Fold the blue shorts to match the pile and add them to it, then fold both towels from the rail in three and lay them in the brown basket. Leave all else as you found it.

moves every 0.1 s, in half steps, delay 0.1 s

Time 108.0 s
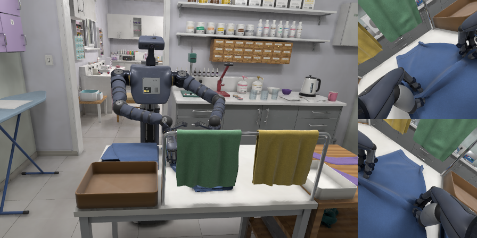C519 R503656523514599500517498401000t518545621i521559626m504557625r487553622l472554609e418601579 L548656527486599498497502600016t515476624i521451625m504439625r487452622l472451610e576596629

Ri499481492 Lm500505500
R499512502l500499500 L503514503t500487498i499503499m500503499r501499499l500498500
Lt502475493i498509496m500505497
Rt500520490 Lt503465488i498515493m500508496l500499500
R499510502 L503512503502500501500t503468487m500508496
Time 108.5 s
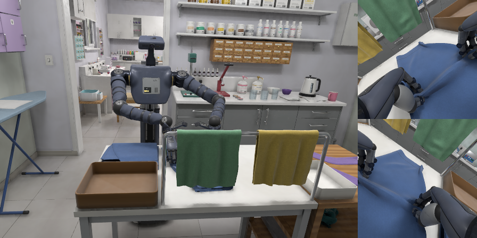C519 R502656523514599500516498401000t519545621i522559626m504557625r488552622l472553609e418601579 L548656527486599497498502600009t516470624i521452625m504442625r488452621l472450609e576596629

Lt503470488i499517492r500501500l500501500
R500512500 L502512501t503470487m501505498r500503500l500502500
Li498519491
Lt503470487m501506499
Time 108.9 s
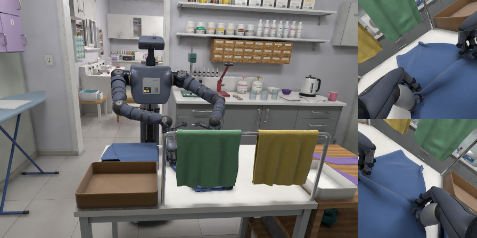C519 R502656523514599500516498401000t519545621i522559626m504557625r488552622l472553609e418601579 L548656528486599498497502600003t516467624i521451625m504446623r488451622l472450610e576596629

Lm500506498
Lt503469487
R499510502 Lm500506498
hold
hold
Lt503468486m500506497
hold
L502512501
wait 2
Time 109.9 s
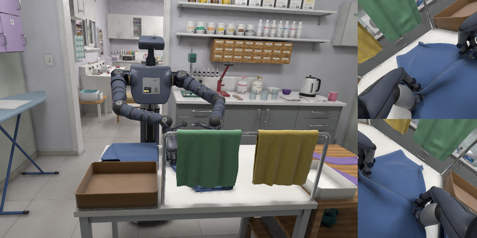C519 R502656523514599500516498401000t519545621i522559626m504557625r488552622l472553609e418601579 L548656527486599498498502600002t516466624i522450625m503448624r487452622l472451610e576596629

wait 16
R500504500 L501506502
R500496500 L501498502
R500486500500500500500 L502488501500500500500m501506497
R498478499 L502480501
